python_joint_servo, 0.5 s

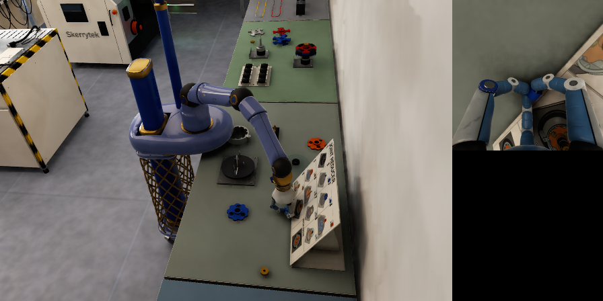R joints 32 67 -26 60 31 57 -62, 509 -424 5, 5 0 -100, 100 4 5, 9, tips 0 -6 131, 14 7 132, -14 7 132. Torso joints 586. Base. Camera 550 -1479 1249, -18 74 -65, 98 16 -9
arm.servo_j([0.558, 1.173, -0.446, 1.039, 0.538, 0.996, -1.073])
arm.gripper.move(0.009)
arm.move_thumb(0.000, -0.006, 0.131)
arm.move_index(0.014, 0.007, 0.132)
arm.move_middle(-0.014, 0.007, 0.132)
torso.move(0.586)
base.move(0.000, 0.000, 0.000)

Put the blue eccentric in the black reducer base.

arm.servo_j([0.550, 1.113, -0.452, 1.156, 0.523, 0.961, -1.107])
arm.gripper.move(0.000)
arm.move_thumb(0.000, -0.004, 0.130)
arm.move_index(0.008, 0.005, 0.129)
arm.move_middle(-0.008, 0.005, 0.129)
